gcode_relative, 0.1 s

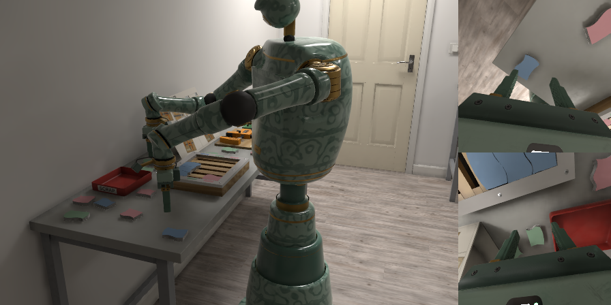R 455 -354 106, -1 -2 -100, 69 73 -2, 65. L 503 137 107, 0 0 -100, -17 -99 0, 65. Base. Camera 702 1379 708, -29 -90 -33, -95 31 -1

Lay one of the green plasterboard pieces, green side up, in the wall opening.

T1 G91 G1 X10.8 Y-15.4 Z-5.9 A-0.1 B0.0 C-0.3 S65.5
